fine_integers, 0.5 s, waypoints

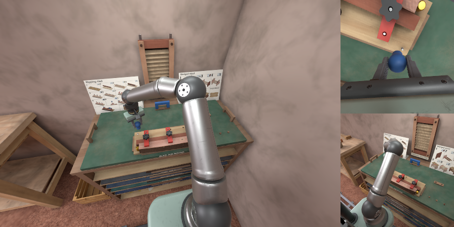R 543 255 144, 0 0 -100, -45 90 0, 38. Base. Camera 13 135 718, 71 -14 -69, -19 -98 0
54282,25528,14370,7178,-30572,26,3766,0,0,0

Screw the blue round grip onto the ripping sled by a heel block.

53999,27247,10021,8614,-30243,-76,9,0,0,-1
